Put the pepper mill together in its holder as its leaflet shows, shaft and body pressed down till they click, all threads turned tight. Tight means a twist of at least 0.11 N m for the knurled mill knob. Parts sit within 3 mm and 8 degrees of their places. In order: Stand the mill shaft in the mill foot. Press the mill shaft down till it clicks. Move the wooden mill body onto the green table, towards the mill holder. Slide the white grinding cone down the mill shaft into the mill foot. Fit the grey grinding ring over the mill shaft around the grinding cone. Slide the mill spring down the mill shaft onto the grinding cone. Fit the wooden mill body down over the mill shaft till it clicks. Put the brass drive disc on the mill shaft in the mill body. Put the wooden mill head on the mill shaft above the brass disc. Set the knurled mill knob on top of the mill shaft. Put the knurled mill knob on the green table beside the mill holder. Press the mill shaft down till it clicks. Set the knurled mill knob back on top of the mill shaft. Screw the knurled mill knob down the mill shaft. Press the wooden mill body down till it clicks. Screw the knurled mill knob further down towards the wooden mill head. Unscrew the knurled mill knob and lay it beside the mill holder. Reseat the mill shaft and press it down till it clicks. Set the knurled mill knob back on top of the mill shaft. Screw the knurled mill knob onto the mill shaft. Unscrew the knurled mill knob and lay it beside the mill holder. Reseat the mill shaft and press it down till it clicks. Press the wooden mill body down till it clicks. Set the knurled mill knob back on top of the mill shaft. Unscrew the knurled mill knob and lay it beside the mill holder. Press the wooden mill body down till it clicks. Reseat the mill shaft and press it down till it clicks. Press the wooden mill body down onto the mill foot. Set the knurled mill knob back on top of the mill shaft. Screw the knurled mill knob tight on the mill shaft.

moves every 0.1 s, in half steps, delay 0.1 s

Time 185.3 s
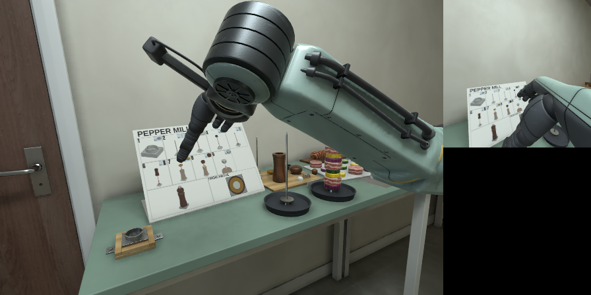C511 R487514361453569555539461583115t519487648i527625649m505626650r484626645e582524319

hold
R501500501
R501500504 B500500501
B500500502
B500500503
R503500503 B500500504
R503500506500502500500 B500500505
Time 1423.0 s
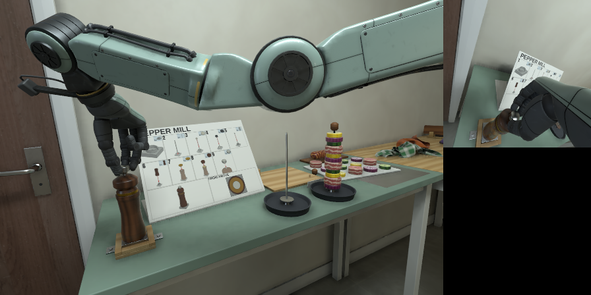C511 R441530371500600500520500598019t520536649i530574650m508573650r487548580e523492335

Rt501518494i499493497m499492496r500500498
Rt503531489i498488495m499487494r500500496
Rt502524492i498489496m499489495
Rr500500496
Ri498488496r500500497
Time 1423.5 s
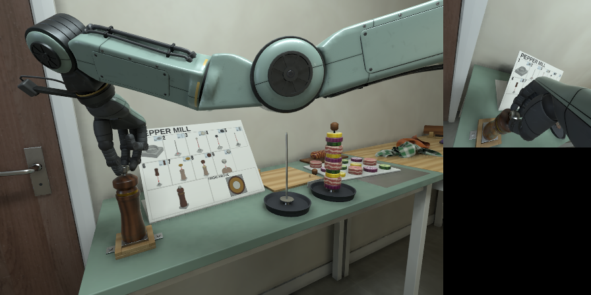C511 R440531371500600500520500598015t520538648i531574649m507571649r487548575e523492335

Rt503523492r500500497
Rt503524492i498487496m500489495r500501497
Rt503525491r500501497
R500504500r500501497
R500510500i498486495m500488495r500501497
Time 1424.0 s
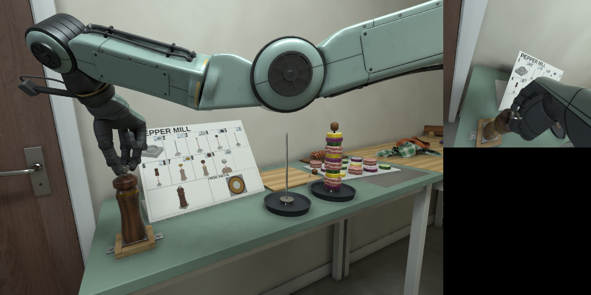C511 R440531371500600500520500598015t520539648i531574650m508571649r487550570e523492335

R503514500t503527490i498485495
R501518502t503530488i497483494m499486493r500501498
R498518501499484498500t503531488r500502499
R500516500500468497500
R503516500500460497500
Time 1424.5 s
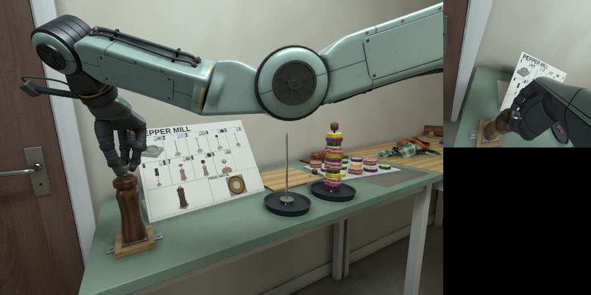C511 R440531371499600500512500599013t520540648i531574650m507570648r486551568e523495335

R500516500499450498500
R500514500499442498500
R501514502500440500500
R501514502500432500500
R501514502499424498500
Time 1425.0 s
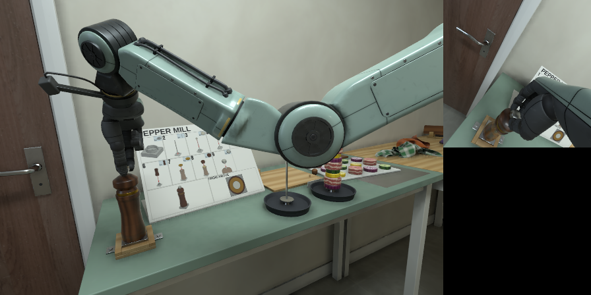C511 R441531371499600500455499589013t520540648i531574650m507570648r486552568e533517338

R501514502499418498500i497482493m501488495
R501514502499416498500
R500514500499414498500
R500514500499414498500
R500514503499416498500
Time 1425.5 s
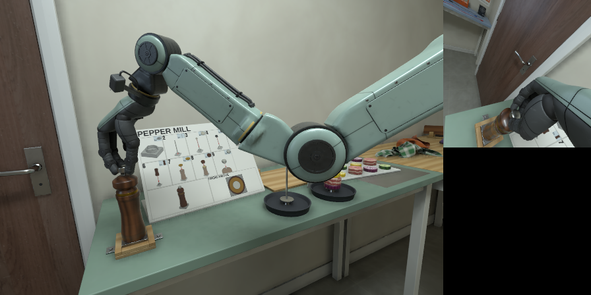C511 R441531371500600501407499537013t521539648i531573649m508570648r486552568e539523347

R500514503499416498500
R498512501496418498500
R498512501496422498500
R501512502497426500500
R501512502499430498500t502531487m499489495
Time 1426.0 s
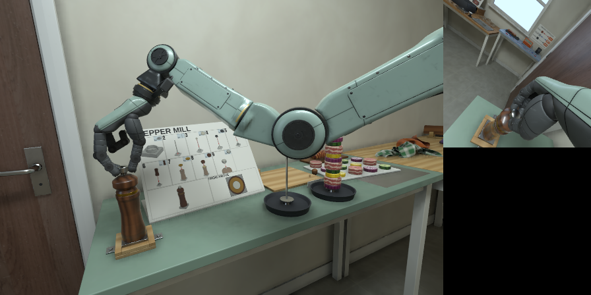C511 R440532372500600501410500456013t521539648i531573649m508570648r486552568e537513362

R500512500499438498500
R500512500499446498500
R498512501499454498500
R500512500499472498500
hold
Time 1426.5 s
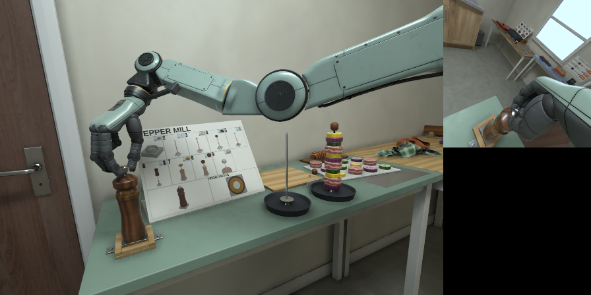C511 R440532372500600500439500421013t521540648i531574650m508570648r486552568e531496367

R501510502500498500500
hold
hold
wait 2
R500506500t501530488i496481493m500489496
R500502500
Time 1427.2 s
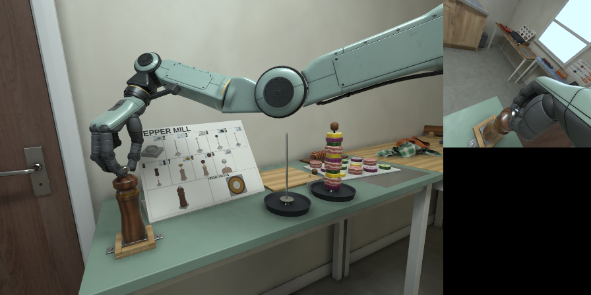C511 R440531372500600500440500420013t521540648i531574650m508570648r486552568e531496367

R500498500
R500494500
R500490500
R501490502
R501494502
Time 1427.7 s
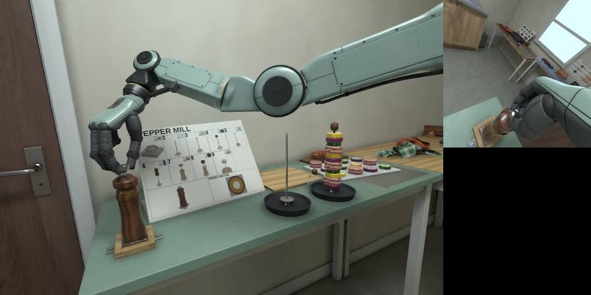C511 R440530372500600500440500420014t519540648i530574650m508571649r486552568e531495367

hold
hold
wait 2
R504500502
R507500502
hold
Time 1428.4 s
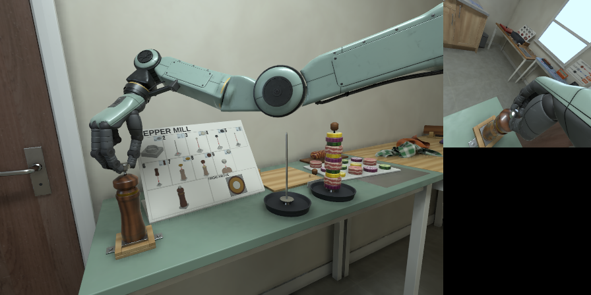C511 R441530372500600500440500420014t519540648i530574650m508571649r486552568e531495367

R501498502
hold
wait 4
R499500498
R496500498
R496504498
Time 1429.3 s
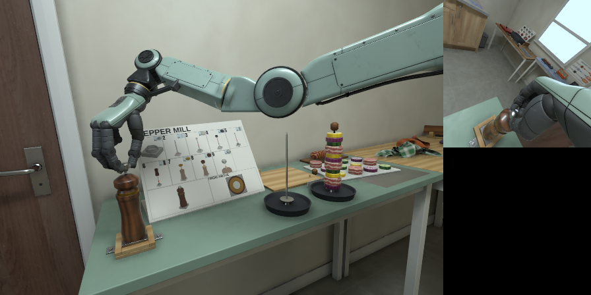C511 R441530372500600500440500420014t519540648i530574650m508571649r486552568e531496367

R499506498
R500506500
R500506500
R500508500
R502512499
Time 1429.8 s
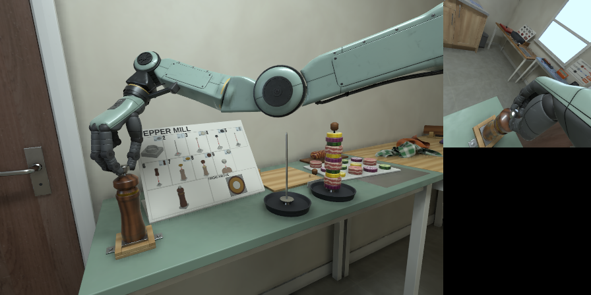C511 R440531372500600500440500420014t519540648i530574650m508571649r486552568e531495367

R500516500
R500520500
R500524500
R500526500
hold
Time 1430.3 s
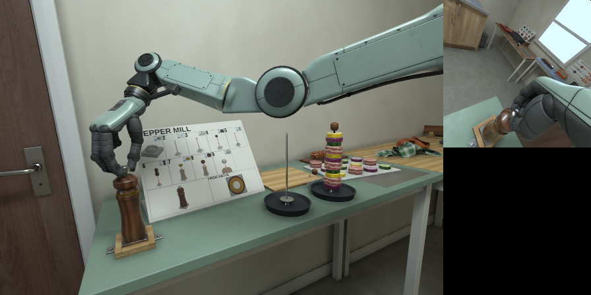C511 R440532372499600500440499420013t519540648i530574650m508570649r486552568e531496367

Rt504531487i498484494m499486493
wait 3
R500520500500504497500
R500520500500520497500
R500520500500536497500
R501520502500550497500
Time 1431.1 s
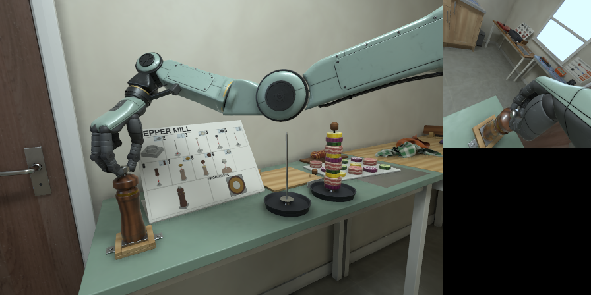C511 R440532372499600500432500427012t519540647i532574649m507570648r486552568e533503366

R500520500500560497500
R502520499500566497500
R502520499502572499500
R500520500502576499500
R500520497500578497500
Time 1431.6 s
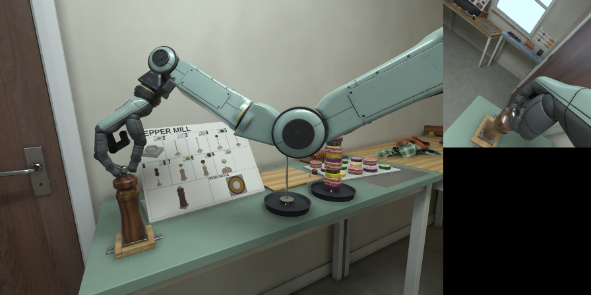C511 R441532372499600500404499472012t519540647i532574649m507570648r486552568e538517359

R500520497500580497500
R499520498500580497500
R499520498500572497500
R500520497502560496500
R502520499502542496500
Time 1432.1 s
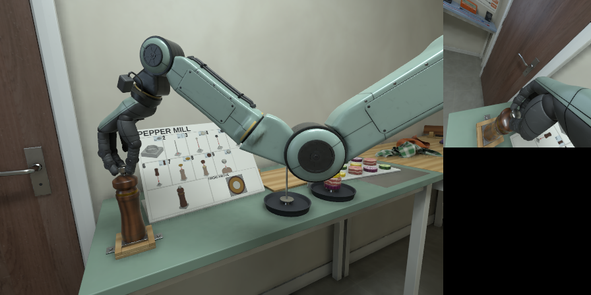C511 R441532372499600499413499549012t519541647i532574649m507570648r486552568e539523346

R500520500503520497500
hold
R500520500500500497500
hold
hold
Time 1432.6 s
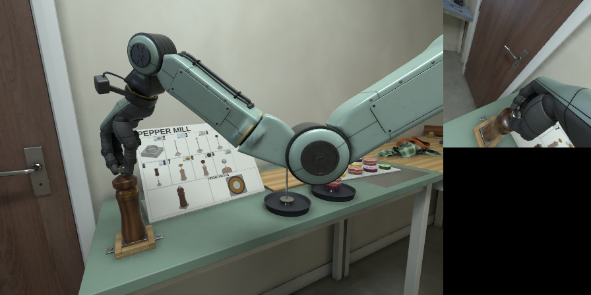C511 R441532371499600500420499560012t519541647i532574649m507570648r486552568e538523344

R500516500
R500510500
R500506500
R500504500
R500502500
hold
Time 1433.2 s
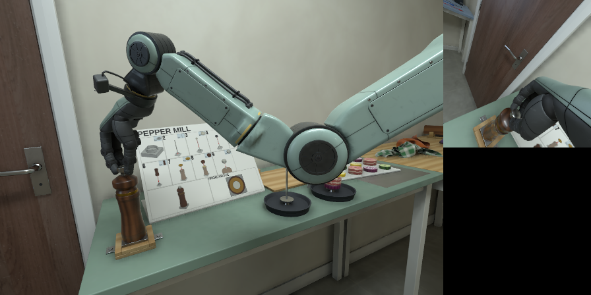C511 R441532371500600500420499560012t519540647i532574649m507570648r486552568e538523344

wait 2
Rt503523492i497488496m500490496
Rt501508498i499496499m500496499
Rt500499500i500501500m500500499
R500502500m500501500
Ri500501500
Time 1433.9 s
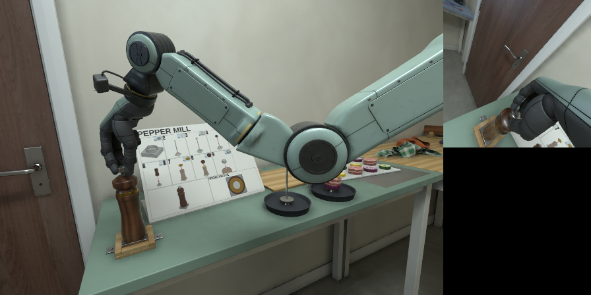C511 R441532372500600500420499560016t520538648i532575650m507571648r486552568e538523344

Rt500500499m500501500
Rt500498500i500503500m500503500
Rt500493500i500507500m500509500r500498503
Rt500491501i499509500m501512501r500497507
Rt500494501i499505500m501508501r500497508
Ri499500500r500498507
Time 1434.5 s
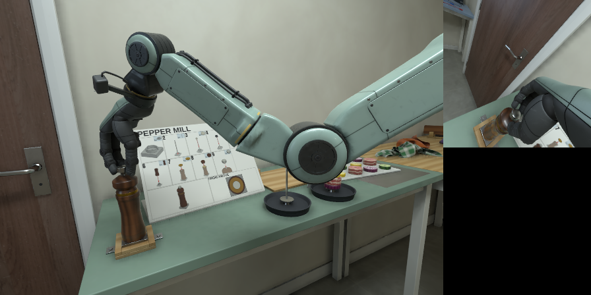C511 R441532371500600500420500560033t520531648i531584650m508582649r487549572e538523344

Rr500499505
hold
Rr500500502
R500500500500504500500
R502498499500524500500
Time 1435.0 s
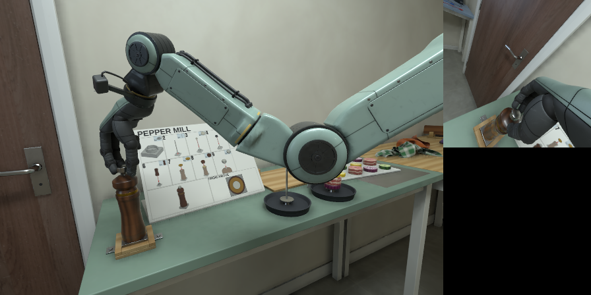C511 R441532372500600500420500561034t519530649i531583650m508583649r487548579e538523344

R502498499500546500500
R499496498500564500500
R499496498500576500500
R497496497502576499500
R499496498502568499500
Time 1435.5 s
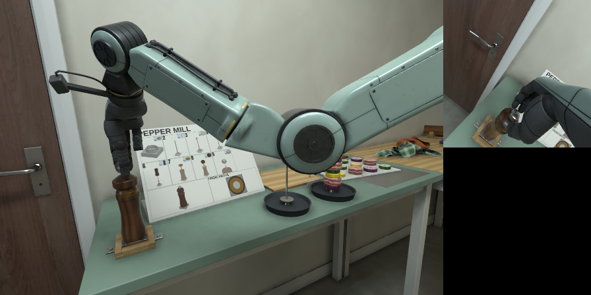C511 R441531371500600499469501595034t519530649i531582650m508583649r487548579e531513337

R502494499502562499500
R502494499502552499500
R499496498502542499500
R499498498500536500500
R500498500500522500500
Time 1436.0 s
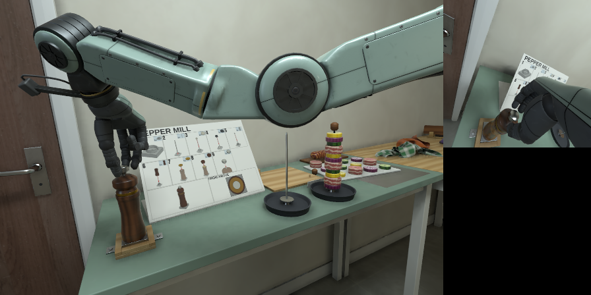C511 R440530371500600500514500599034t519530649i531582650m508583649r487548579e524497335

hold
hold
hold
R500500500500500500500t500503500i500498500m500498500
Rt500505500i500496500m500496500
Ri500496500
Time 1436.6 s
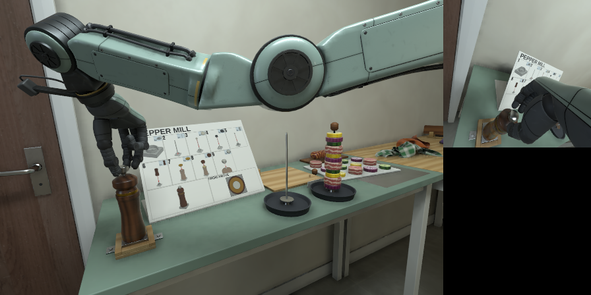C511 R440530371500600500520500598032t520531649i531582650m508582649r487548579e522491335

Rt500504500i500496500m500496500
Rt500504500i500496500m500496500
Ri500496500m500496500
Rt500504500i500495500m500496500
Rt500499500i500501500m500496500
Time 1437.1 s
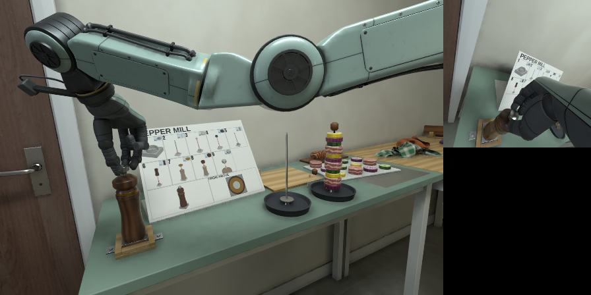C511 R441530371500600500520500598020t520536649i531576650m508575649r487548579e522491335

Ri500501500m500496501
Rm500496501
Rm500495500
Rt500502500i500499500m500499500
Rt501511497i499494498m500496497r500500499
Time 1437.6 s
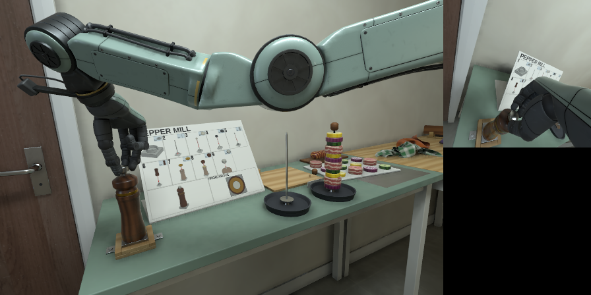C511 R441530371500600500520500598020t519535649i531577650m508570651r487548579e522491335

Rt502518495i499491497m500493496r500500496
hold
Rt501518494i499491497m499492496r500500496
Rt502521493i498489497m499490496r500500497
Rt502523492m499490495r500500497
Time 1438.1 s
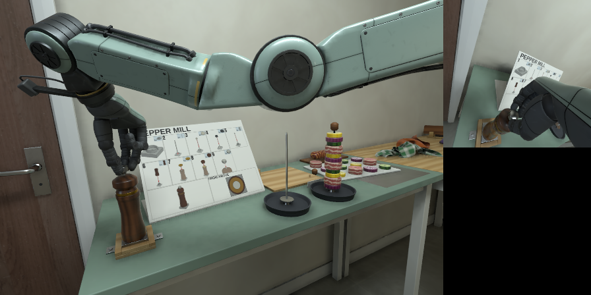C511 R441530371500600500520500598015t519538648i531575649m508569649r487548575e522491335

Ri498488497r500501497
Ri498488496r500501497
R500504500m500491496r500501497
R500512500
R500516500t503523492i498487496r500501498
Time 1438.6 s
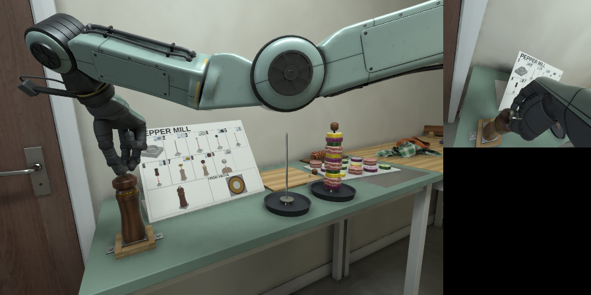C511 R441531371500600500520500598014t519539648i531575650m508568649r487549570e522492335

R500522500t503527490i497485495m499489495r500501498
R500522500499488498500t504530488i497484494m499487494r500501498
R500522500499470498500t504532487i497482494r500502499
R500522500500460497500
R500520500500452497500i497483494m499487493
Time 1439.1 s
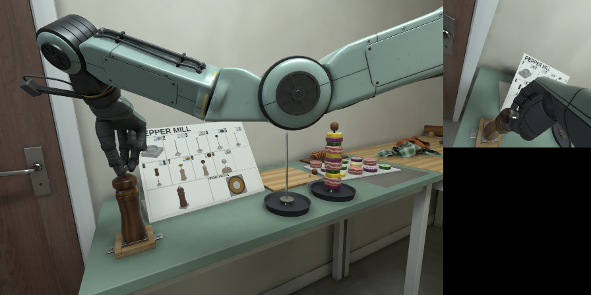C511 R441531371499600501502499600012t520540648i531575650m508567648r487552568e526502335

R498520501499444498500m499487494
R498520501499440498500
R500520500497434497500
R500520500499426496500
R499520498500420497500
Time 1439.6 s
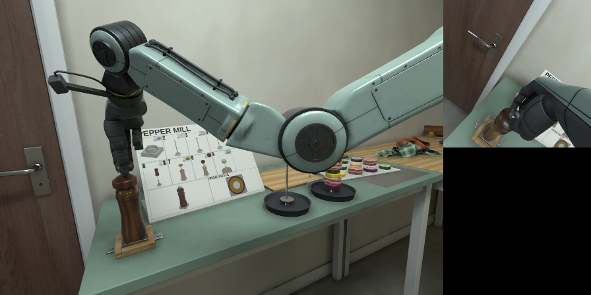C511 R441531372499600500451500587012t521540648i531575650m508567648r487552568e533516338

R499520498499416498500
R500520500497414497500
R500520503497414497500
R498520501499414498500
R500520500499416498500
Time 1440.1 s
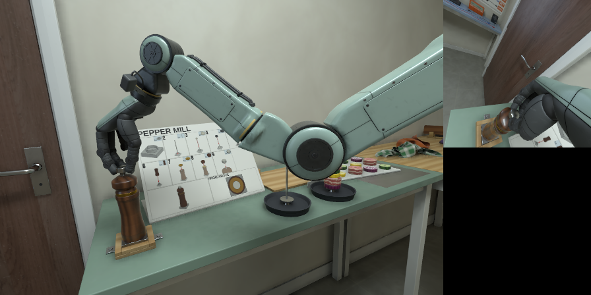C511 R440531372500600501403499525012t521540647i531576650m508566648r487552568e539523349

R500520500497418497500
R498518501496420498500
R499518498496426498500
R499518496497430497500t501531487m499489495
R499518496499434498500
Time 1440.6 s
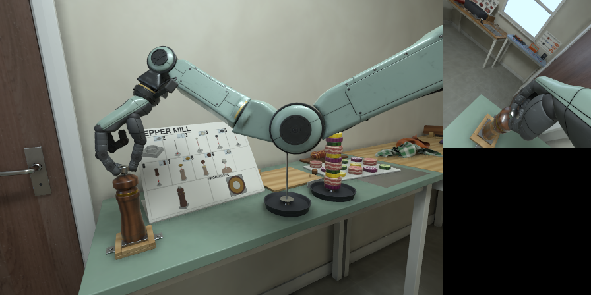C511 R440531372500600501415500447012t521540648i531575650m507566648r487552568e536510363

R499518498499444498500
R500516497499452498500
R500516497499468498500
hold
hold
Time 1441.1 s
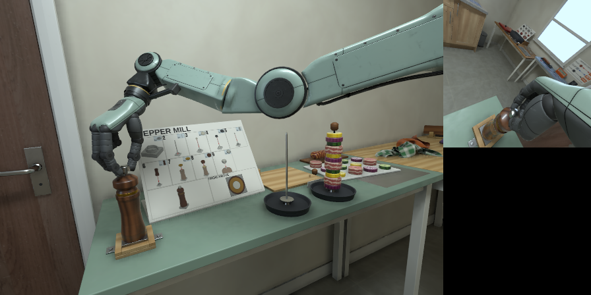C511 R440531372499600500439500420011t520540647i531575650m506566648r487552568e531496367

R502514499
R502512499t501531488
R500508497
R500502497
R502498499
R502494499
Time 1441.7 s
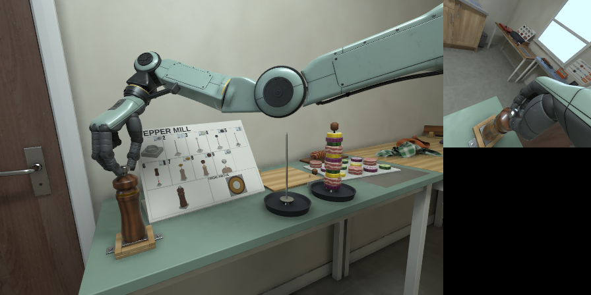C511 R440531372500600500439500420012t520541648i531576650m506566648r487552568e531496367

R500490500t501528489i498483494m501490495
R500490500t499520493i498487496m501493497r500500499
hold
hold
hold
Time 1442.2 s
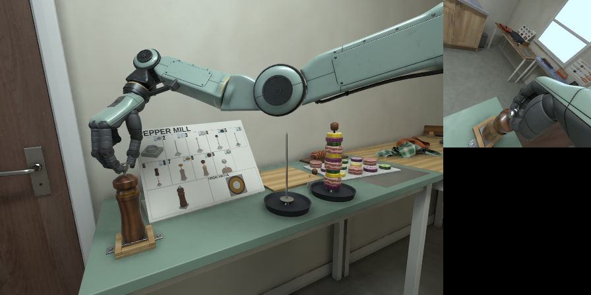C511 R440530372500600500440500420013t518540648i532576650m508568649r487552567e531495367

hold
hold
R503498500
R504498502t502521493m500491496
R504500502
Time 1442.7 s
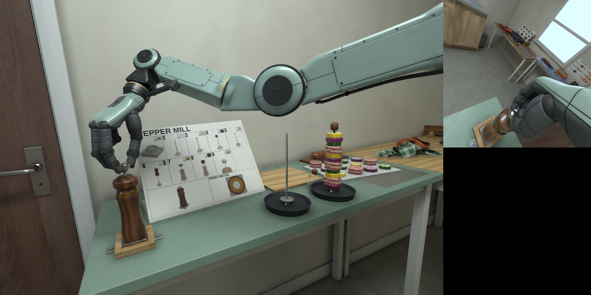C511 R440529372500600500440500420013t518540648i531575650m508568649r487552567e531495367

hold
hold
hold
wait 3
R502484506500502500500
R506468513500506500500t503521492
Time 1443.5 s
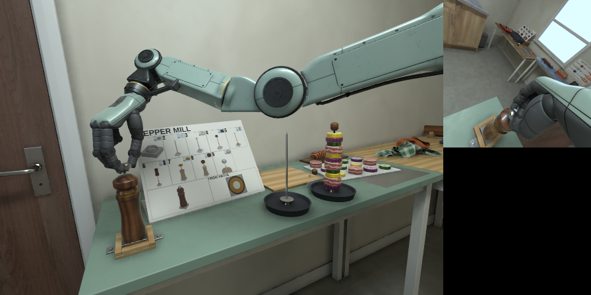C511 R441529372500600500439500420013t518540648i531575650m508568649r487552567e531496367

R511462528500514500500
R517464541500524500500
R521462553500530500500t502523492i497486495m499490495
R526466554500532500500t503526490i497484494m499489494
R531488545500534500500t503529489i497482494m499487493
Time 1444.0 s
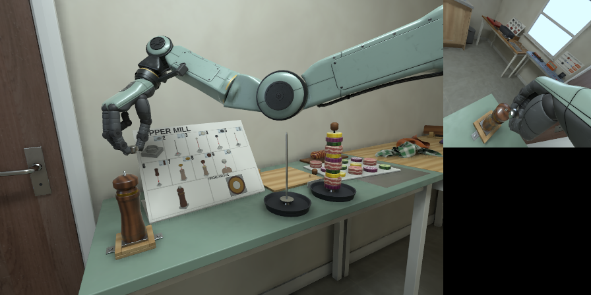C511 R445519383500600500424500434012t519540648i531576650m508567649r487552567e535499373

R534514531502534499500t503531487
R539542514500534497500
R543564500499534498500
R543580492500532500500
R541586486502528499500t503530488i496481493
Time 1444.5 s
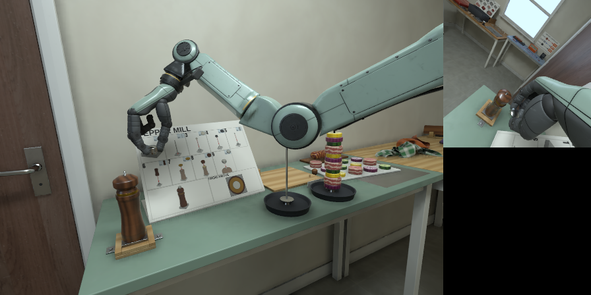C511 R456528388500600500407500463012t520541647i532576650m508567648r487552567e546522369

R538590480502526499500
R539592477500526500500
R539590477500526500500
R537588479500524497500
R534584481500522497500
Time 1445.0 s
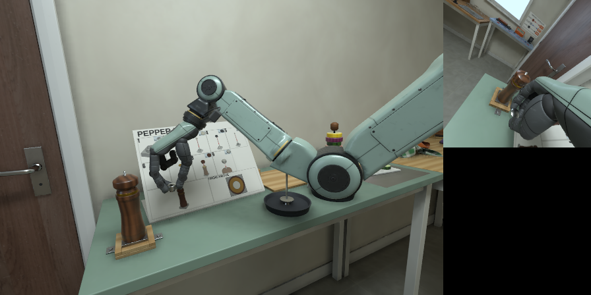C511 R467553383499600500401499488012t520541648i532576650m508567648r487552567e563544358

R530578485500518500500
R519570489500512500500
R510558494t502527490i496482494m499489495
R504542499t501520493i496486495m500492496
R502530499
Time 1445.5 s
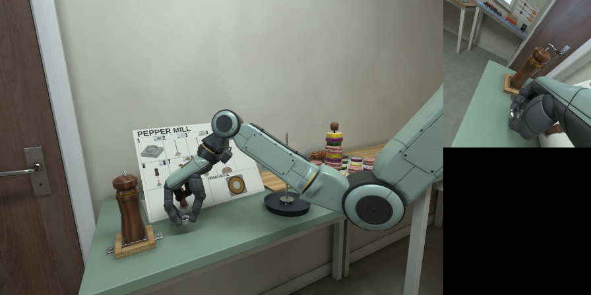C511 R472572380500600500400500500012t520541648i532576650m507567648r487552567e573553352

R500520500
R500512500
hold
hold
R500500500
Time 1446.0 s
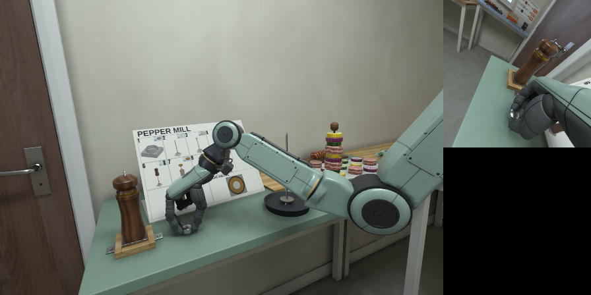C511 R472576380500600500400500500013t520540648i530576650m508567648r487552567e574554351

hold
R500500500500502500500
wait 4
R500502500
hold
hold
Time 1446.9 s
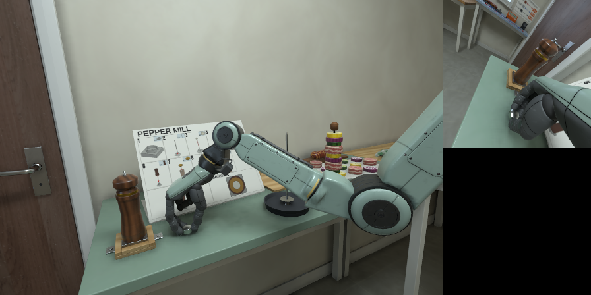C511 R472577380500600500400500501013t520540648i530576650m508567648r487552567e574554351

Rm499493497
hold
hold
hold
R500502500
hold
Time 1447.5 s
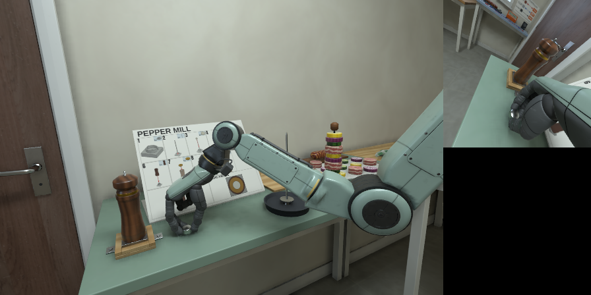C511 R472577380500600500400500501013t520540648i530576650m508567648r487552567e574554351

hold
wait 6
Rt500511497i499493498m500496498
Rt500501500i500499500m500499500
Rt500499500i500501500m500501500
hold
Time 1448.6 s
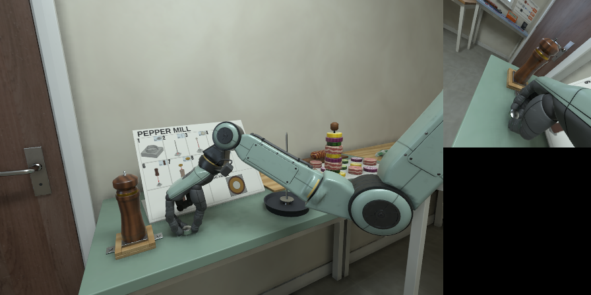C511 R472577380500600500400500501016t520538649i531577650m508568649r487552567e574554351

Rt500500499i500501500m500501500
Ri500501500m500501500
Rt500496500i500505500m500506500r500500501
Rt500491500i500510499m500515500r500498506
Rt500491501i500509500m500515501
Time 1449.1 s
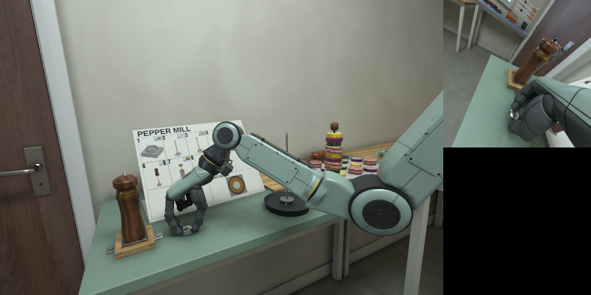C511 R472577380500600500400500501026t520534648i531582650m508575649r487551568e574554351

Rt500495501i500504500m500509501r500499506
Ri500499501r500499506
Ri500497500r500499506
Rr500498505
Rr500499503
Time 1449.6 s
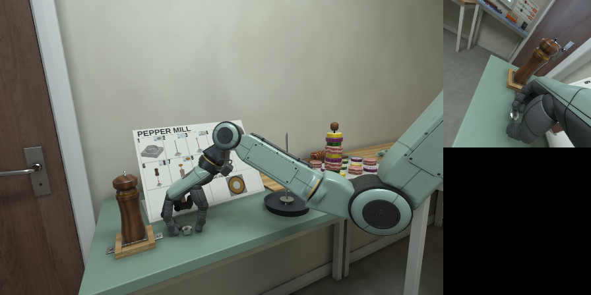C511 R472577380500600500400500501037t520529649i531585650m508584650r487549578e574554351

Ri500499500
hold
Rt500500499
R500492500
R500480500
R503466500
R503456500
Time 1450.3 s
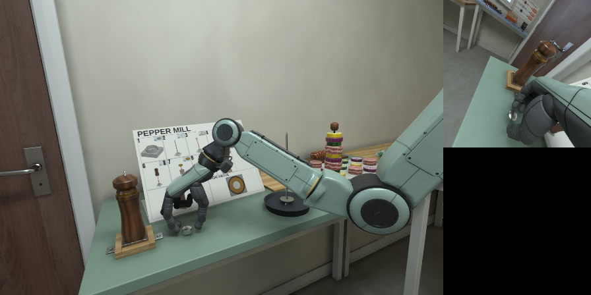C511 R473573380500600500400500501036t520529648i531584650m508584650r487548580e573553351

R503454500t500500501
R504458502
R504468502
R503476500
R502486499
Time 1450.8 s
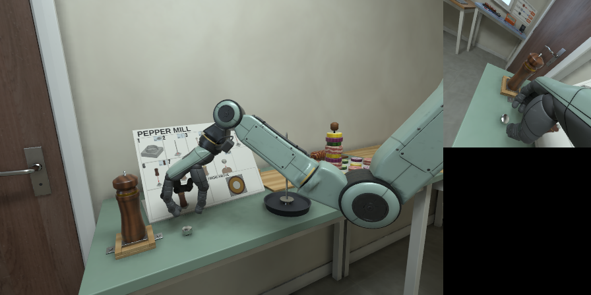C511 R474563380500600500400500501036t520529649i531584650m508584650r487548580e570551353

R500494500
hold
hold
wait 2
R500478500t500497500i500503500m501503500
R500452500497504503500t500493500i500506500m501506500
